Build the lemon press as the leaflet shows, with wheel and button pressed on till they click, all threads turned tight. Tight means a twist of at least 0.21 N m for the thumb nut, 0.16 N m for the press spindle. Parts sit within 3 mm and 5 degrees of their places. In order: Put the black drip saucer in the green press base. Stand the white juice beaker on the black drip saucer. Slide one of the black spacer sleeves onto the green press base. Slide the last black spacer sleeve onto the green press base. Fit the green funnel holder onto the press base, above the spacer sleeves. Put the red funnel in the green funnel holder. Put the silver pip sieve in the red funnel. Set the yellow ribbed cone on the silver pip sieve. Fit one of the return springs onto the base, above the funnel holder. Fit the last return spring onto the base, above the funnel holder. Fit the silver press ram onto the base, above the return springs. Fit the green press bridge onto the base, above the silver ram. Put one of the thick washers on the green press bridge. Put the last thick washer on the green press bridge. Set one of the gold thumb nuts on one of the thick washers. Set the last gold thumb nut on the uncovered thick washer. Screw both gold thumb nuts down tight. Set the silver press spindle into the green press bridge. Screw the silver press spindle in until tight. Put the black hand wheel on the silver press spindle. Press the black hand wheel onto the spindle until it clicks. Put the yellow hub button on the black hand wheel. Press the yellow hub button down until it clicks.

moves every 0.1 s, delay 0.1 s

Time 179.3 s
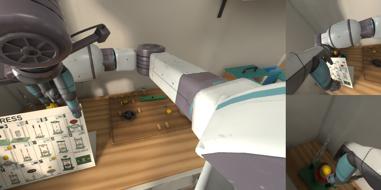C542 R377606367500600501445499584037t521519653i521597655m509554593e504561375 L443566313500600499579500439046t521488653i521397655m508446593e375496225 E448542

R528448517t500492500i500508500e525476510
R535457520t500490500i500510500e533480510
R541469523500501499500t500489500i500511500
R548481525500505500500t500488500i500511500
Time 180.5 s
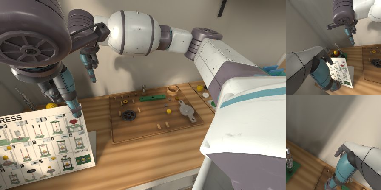C542 R438586389499600501480498598070t521496653i521620655m509554593e557550381 L443565312500600499579500439046t521488653i521397655m508446593e375496225 E448542

R561520504499522499500e542497490
R561520503500523499500
R560519502500523499500
R559520501499522499500
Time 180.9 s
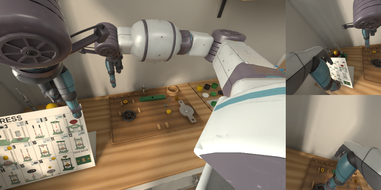C542 R465594392499600501512499599070t521496653i521620655m509554593e576550376 L443566313500600499579500439046t521488653i521397655m508446593e375496225 E448542

R558519500499522499500
R558519499500523499500
R558519499500523499500
R559519498500523499500
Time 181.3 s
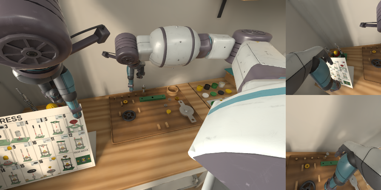C542 R490602392499600501544499590070t521496653i521620655m509554593e593548370 L443566313500600499579500439046t521488653i521397655m508446593e375496225 E448542

R560520497499523499500
R561521496499522499500
R561521496500521499500e535485476
R561521496500521499500e533486474
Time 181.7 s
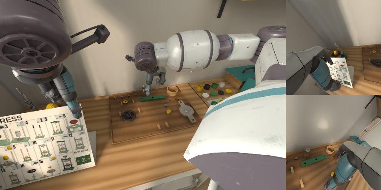C542 R516611391499600501571500570070t521496653i521620655m509554593e610542360 L443566313500600499579500439046t521488653i521397655m508446593e375496225 E448542

R560522495499520500500e532485472
R559525495499518500500
R557528494500517499500
R551530494500515499500
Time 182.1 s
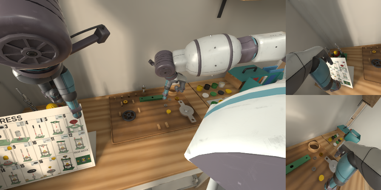C542 R542621389499600501589500547070t521496653i521620655m509554593e624535348 L443566313500600499579500439046t521488653i521397655m508446593e375496225 E448542

R544532495500512499500
R531532496500509500500
R519530497500507500500e500502500
R509524499500504499500e498506504
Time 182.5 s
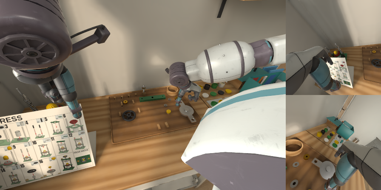C542 R561635387500600502596500529070t521496653i521620655m509554593e629530342 L443566313500600499579500439046t521488653i521397655m508446593e375496225 E448542

R502518500
R500510500500501500500
hold
R500499500500500500500
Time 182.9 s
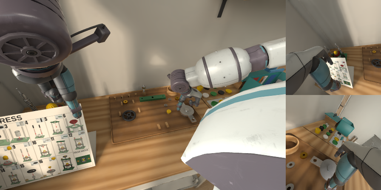C542 R564643386500600502597500525070t521496653i521620655m509554593e628532343 L443566312500600499579500439046t521488653i521397655m508446593e375496225 E448542

R500499500
hold
hold
R500507500
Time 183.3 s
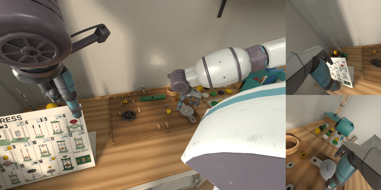C542 R564643386500600502597500525070t521496653i521620655m509554593e628532343 L443566312500600499579500439046t521488653i521397655m508446593e375496225 E448542

R500513500
R499515500
R499514500499499500500t500502500i500499500
R500512500t500505500i500496500
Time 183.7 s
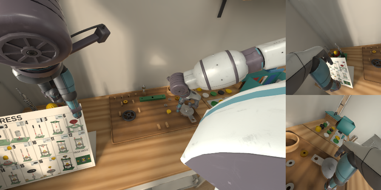C542 R564648386500600501597500525070t521496653i521619655m509554593e626533345 L443566312500600499579500439046t521488653i521397655m508446593e375496225 E448542

R500508501t500508500i500493500
R500504500t500510500i500491500
R500501500t500511500i500490500
Rt500511500i500502500
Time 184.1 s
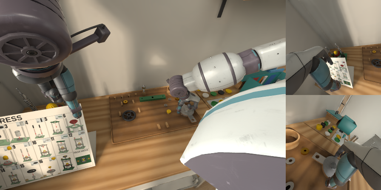C542 R564651386500600501597500526057t521506653i521611655m509554593e625534347 L443566312500600499579500439046t521488653i521397655m508446593e375496225 E448542

Rt500503500i500497500m500500499
Rt500509500i501488500m500500497
Rt501514500i502478500m500499496
Rt501517500m500500496
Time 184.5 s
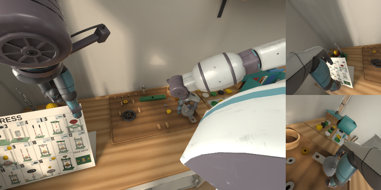C542 R564651386500600501597500526055t521508653i521611654m509554591e625534347 L443566312500600499579500439046t521488653i521397655m508446593e375496225 E448542

Rt501520499i502479500m500500496
Rt501521499m500500496
Rm500500496
Rm500500496
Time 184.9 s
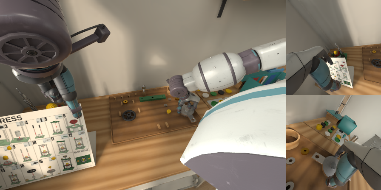C542 R564651386500600501597500526054t521508653i522610655m509554586e625534347 L443566312500600499579500439046t521488653i521397655m508446593e375496225 E448542

hold
R500498500m500500496
R500492500
R500484500
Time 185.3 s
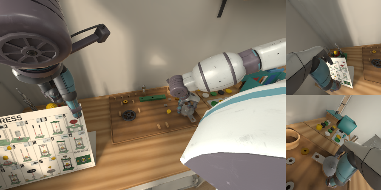C542 R564651386500600501597500526054t521508653i522610655m509554581e625534347 L443566312500600499579500439046t521488653i521397655m508446593e375496225 E448542

R498475500500498499500m500502498
R493467501500495499500
R482461502500492500500e506498493
R471459504500489500500e501503499
